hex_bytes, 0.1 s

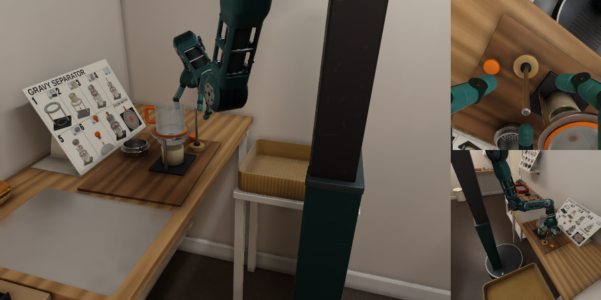R -96 437 1182, 0 100 0, -23 0 -97, 75, tips 0 -45 153, 40 23 153, -40 23 153. Base. Camera 589, 0 44 90, 100 -1 0

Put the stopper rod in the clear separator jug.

801805856800800800A468008318007D17EC80082F7EC800800800800
